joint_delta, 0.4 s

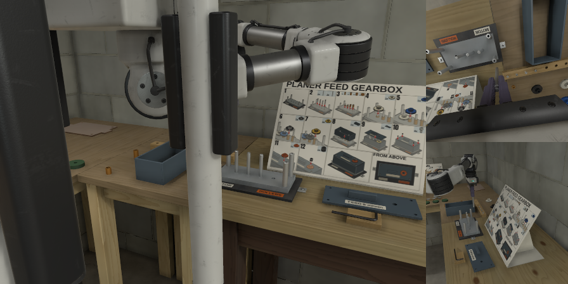R joints 61 96 -77 124 102 -96 64, 627 13 188, 0 1 -100, -1 100 1, 9. Torso joints 636. Base. Camera -257 -343 399, 86 41 -31, 42 -91 -1

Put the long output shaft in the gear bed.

R665501526534523486373491 B500500500
